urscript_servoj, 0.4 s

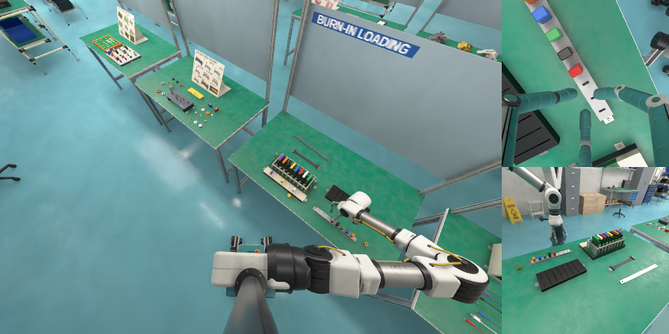R joints 29 100 -69 126 71 -53 -45, 301 -515 103, 1 0 -100, 18 98 0, 25, tips 0 -19 199, 16 10 199, -16 9 199. Torso joints 490. Base. Camera 37 -10 1197, 48 2 -88, 3 -100 -1
servoj([0.5070, 1.7410, -1.2027, 2.2003, 1.2396, -0.9287, -0.7872])
rq_move(219)
set_thumb([0.000, -0.019, 0.199])
set_index([0.016, 0.010, 0.199])
set_middle([-0.016, 0.009, 0.199])
set_torso([0.490])
set_base([0.000, 0.000, 0.0000])

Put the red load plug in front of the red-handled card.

servoj([0.4402, 1.6881, -1.2792, 2.0902, 1.1745, -0.8092, -0.8170])
set_base([0.000, 0.000, -0.0001])
